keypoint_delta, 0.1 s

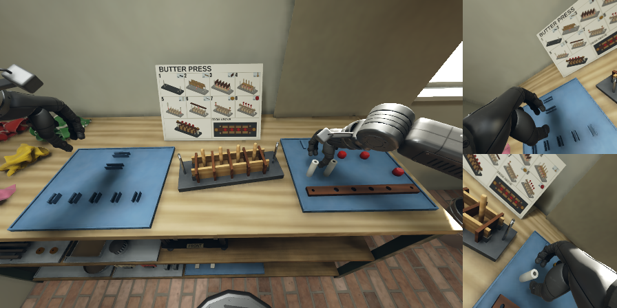R 266 400 369, 0 100 0, -10 0 100, 36, tips 15 21 124, 24 72 126, 7 72 125, -10 41 66, -21 39 59. L -377 259 303, 0 100 0, 16 0 -99, 26, tips 15 -26 124, 24 -67 126, 7 -68 125, -10 -40 66, -21 -39 60. Base. Head 6 37. Camera 497, -1 72 70, 100 1 0

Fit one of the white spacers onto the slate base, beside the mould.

R500528500498500509500500491t500506500i500495500m500495500r500500500l499500499 L500500500500500505501500496t500501500i500500500m500500500r500500500l500500499 B500500500
